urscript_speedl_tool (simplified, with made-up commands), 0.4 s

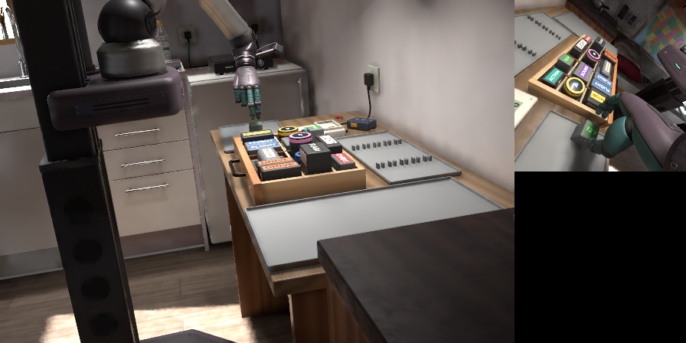R -37 325 1552, 0 100 -1, 1 -1 -100, 48, tips 15 16 124, 23 78 126, 6 78 126, -10 40 66, -21 39 60. Base. Camera 1195, -3 31 95, 100 10 0

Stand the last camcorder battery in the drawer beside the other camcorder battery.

speedl(in_tool([-0.002, -0.001, 0.010, 0.00, -0.01, 0.01]), a=5)
rq_move(128)
set_thumb([0.000, 0.000, 0.000])
set_index([0.000, 0.000, 0.000])
set_middle([0.000, 0.000, 0.000])
set_ring([0.000, 0.000, 0.000])
set_little([0.000, 0.000, 0.000])
set_base([0.000, 0.000, 0.000])
